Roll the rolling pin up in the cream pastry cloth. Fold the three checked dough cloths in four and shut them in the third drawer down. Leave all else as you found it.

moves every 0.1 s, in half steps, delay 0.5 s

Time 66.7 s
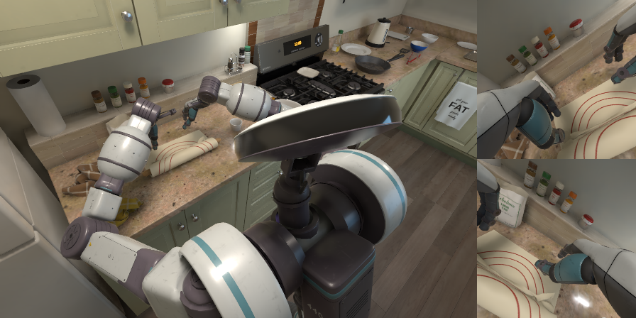C545 R453686496504600495436506577052t590592620i536662634m506666646e580659465 L410688459504600495564493424028t521466654i530418655m506418654e398674338

R501512481504500502500t498501500 L492498491
R501518469506500506500 L487494485503504501500
R502524460508500507500 L482492480503506501500
R506530453512500509500t501500500 L477490476503508501500
R505534449512500509500 L476488474503508501500
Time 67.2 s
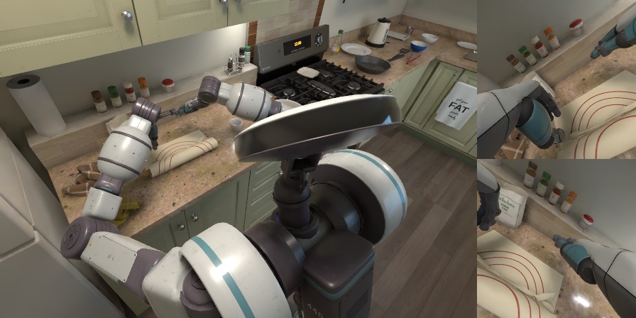C545 R453686495504600495436506577035t574628592i538677620m506690626e580659465 L410688458504600495564493424028t521466654i530418655m506418654e398674337

R507534448512500509500t499500500 L475490473501508502500
R504534447512500509500t496502500e525524488 L475492473501508502500
R505534449512500509500 L475492473503508501500
R505534449512500509500t494502500 L475492473502506499500
R506536446512500509500t497501500 L475490473500506500500
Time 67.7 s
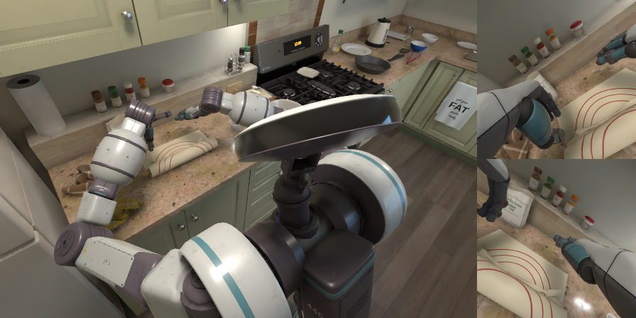C545 R454692487498600503436496577036t574627592i538677619m506690625e587666463 L405686454503600496560495420028t521466654i530418655m506418654e394674331

R504536447513500511500t501500500 L475490473501508502500e482488464
R504536447513500511500 L475490473503508501500
R504536447512500509500 L475490473503508501500
R504534447512500509500t501500500e511532482 L475490473503508501500
R505536449512502509500t499500500e510532481 L475490473501508502500
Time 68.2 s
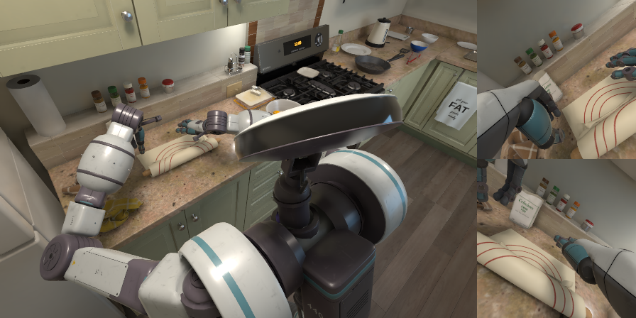C545 R455701473489598515438481576034t570629592i538677619m506690625e593673459 L399684447502600498555497417028t521466654i530418655m506418654e391673322

R506532453510502510500e507532480 L477492476500506500500
R505530456509500508500 L479492480503506501500
R504524466507500505500t499500500 L486496483
R502516476506500503500 L489496488500504500500
R500508488 L493498492
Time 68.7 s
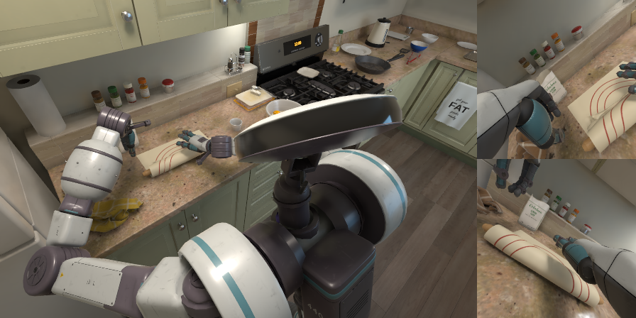C545 R456709460479594526440467573036t574628592i538677619m506690625e596683454 L392681440501600500549499413028t521466654i530418655m506418654e387671312

hold
hold
hold
hold
R500504500
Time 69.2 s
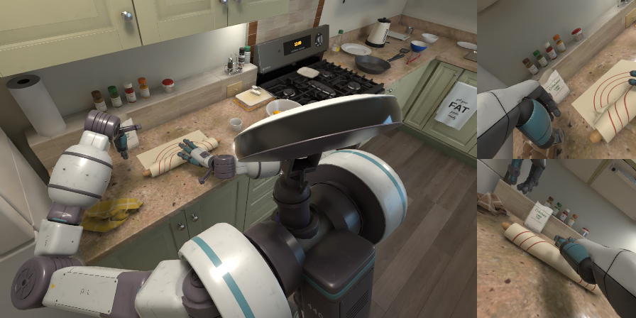C545 R456715451474591533443458571035t572628592i538677619m506690625e597689450 L388679435500600500545500411028t521466654i530418655m506418654e386670307

R500506500
R500510500
R500510500
R500512500
R500512500
R500512500
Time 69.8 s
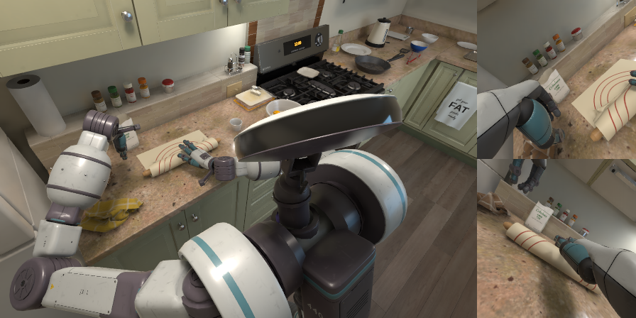C545 R456716451474591533443458571035t572628592i538677619m506690625e597689450 L388680435500600500545500411028t521466654i530418655m506418654e386670307

R500512500
R500512500
R500510500
R500506500
hold
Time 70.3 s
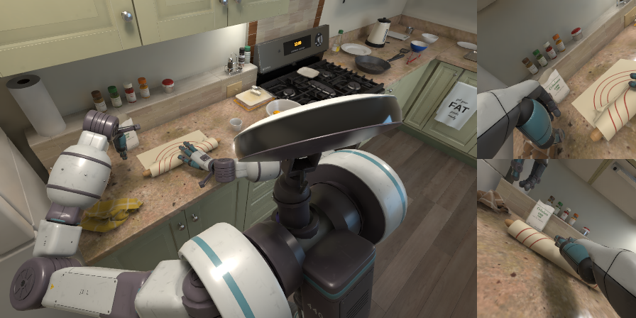C545 R456718451474591533443458571035t572628592i538677619m506690625e597690449 L388680435500600500545500411028t521466654i530418655m506418654e386670307

hold
hold
R500502500
R500504500
R500506500
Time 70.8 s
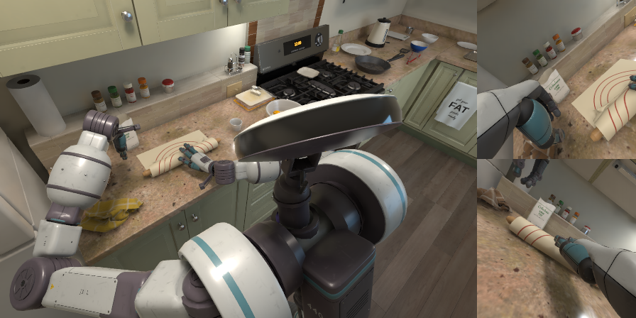C545 R456721451474591533443458571035t572628592i538677619m506690625e598691448 L388680435500600500545500411028t521466654i530418655m506418654e386670307

R500506500
R502508499
R502508499i500499502
hold
hold
hold
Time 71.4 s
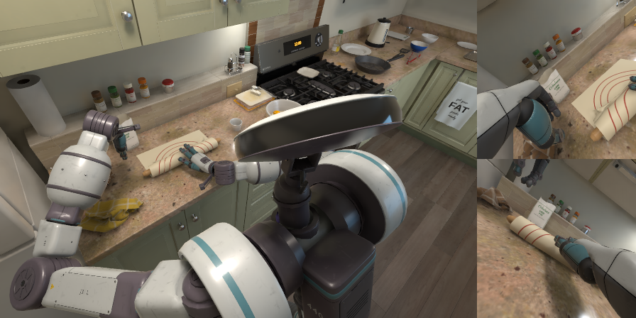C545 R456722451474591533443458571036t572628592i538678618m506690625e598692448 L388680435500600500545500411028t521466654i530418655m506418654e386670307

R498504504i499496505
R496506505i499495505
R493506508
R489506513i500496504
R488506516i500495506 L499500503
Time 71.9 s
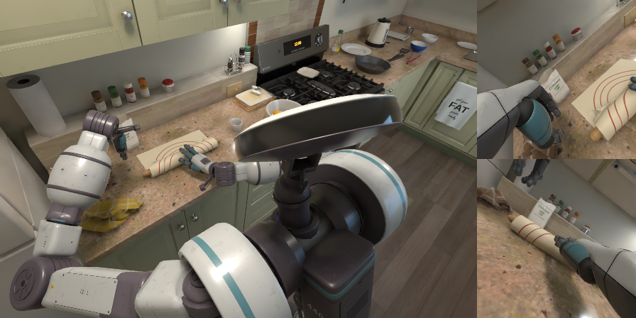C545 R456722451473590534443457570037t572628592i538680617m506690625e598692448 L388680435500600500545500411028t521466654i530418655m506418654e386670307

R487506517
R487506517
R488506516i500494506
R488504516i500494506
R488504516i500494506
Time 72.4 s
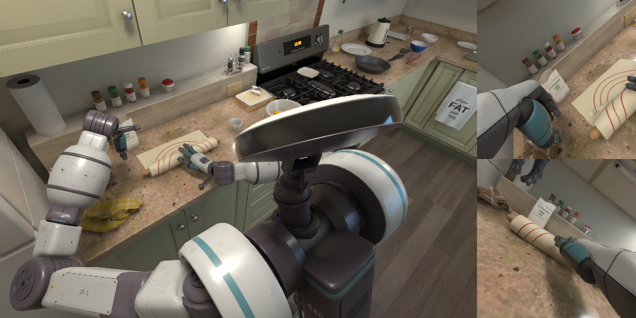C545 R455723453473590534444457570036t572628592i538679617m506690625e597692448 L388680435500600500545500411028t521466654i530418655m506418654e386670307

R487506517i499495506
R487506517i499496505
R487504517
R488506516
R488506516i500497503
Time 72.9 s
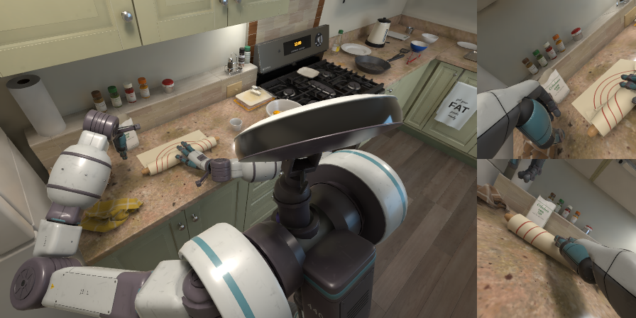C545 R451723457473590534444457570035t572628592i538676620m506690625e595692448 L388679435500600500545500411028t521466654i530418655m506418654e386670307

R488506516i500498502 L500500500
R487506517t499500501i500499502
R487506517i500501500
R488508519i500501499
R488508519i500501499
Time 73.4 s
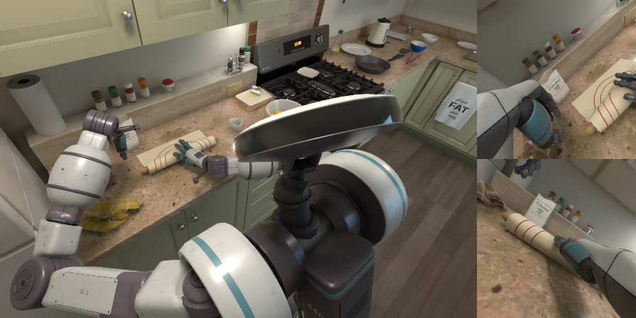C545 R448723462473590534443457570034t572628591i537675622m506690625e592692448 L388679435500600500545500411028t521466654i530418655m506418654e386670307

R488508519t499499503i500502498
R488508519t499499504i500502497
R488508519
R488510519t500497505
R488510516t499498504i500499500
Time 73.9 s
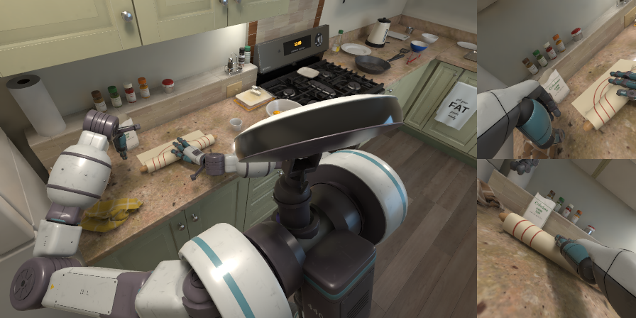C545 R445723466472590533444457570033t572629589i537675622m506690625e590692449 L388679435500600500545500411028t521466654i530418655m506418654e386670307

R491510512t501497505i500499500
R496510509i501504494
R498510505i501506491
Rt499497505i501507490
Rt501496505i501504494
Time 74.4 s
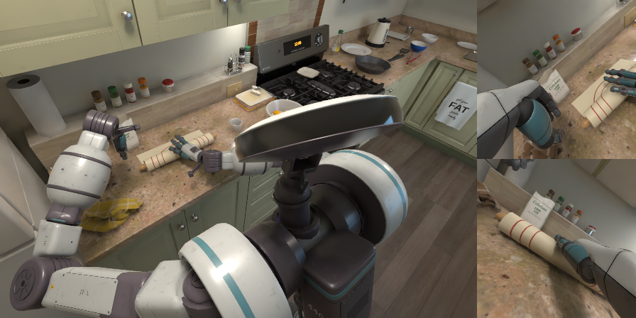C545 R441723470472590533444456570032t572629590i537674624m506690625e588692449 L388679435500600500545500411028t521466654i530418655m506418654e386670307

Rt500497505i500499500
Ri500499500
Ri500499500
Ri500505493
Rt500497504
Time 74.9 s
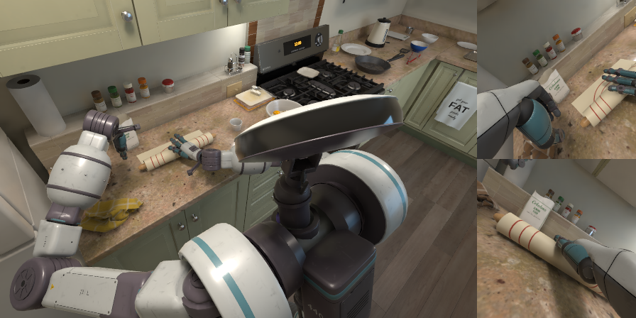C545 R441722471472590533444456570034t573628592i537676622m506690625e587692449 L388679435500600500545500411028t521466654i530418655m506418654e386670307

Rt501497504
Rt500498504
hold
Rt499498503i500499500
Rt501497503i501503495
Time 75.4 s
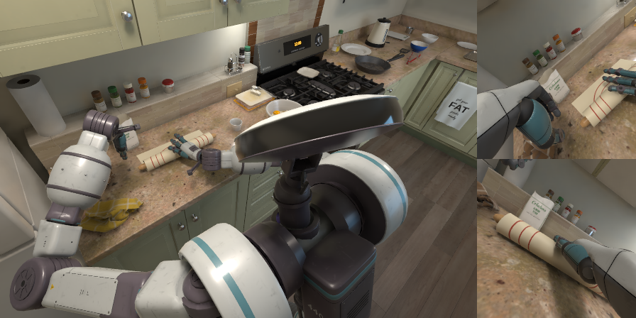C545 R441722470471590533444456570033t573628592i537673625m506690625e587692449 L388679435500600500545500411028t521466654i530418655m506418654e386670307

Rt499498504
hold
hold
Ri500499500
Ri500503495
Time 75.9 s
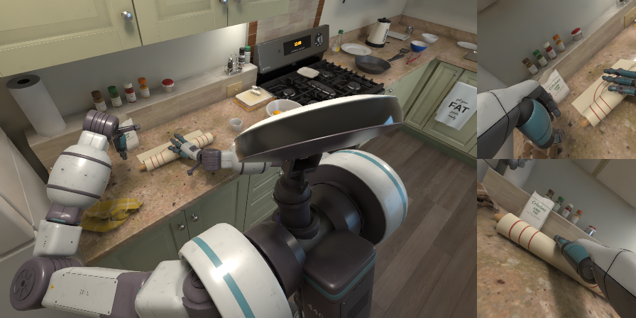C545 R441722470472590533444456570033t573628592i537672626m506690625e587692449 L388679435500600500545500411028t521466654i530418655m506418654e386670307

hold
Rt500498503
hold
hold
Rt499498504i500499500
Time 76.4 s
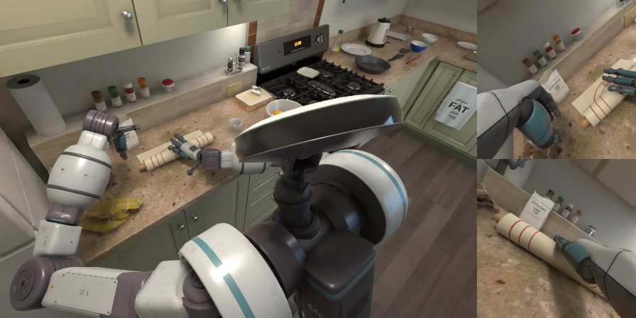C545 R441722470472590533444456570032t573628592i537671627m506690625e587692449 L388679435500600500545500411028t521466654i530418655m506418654e386670307

Ri501504495
hold
hold
hold
Ri500499500
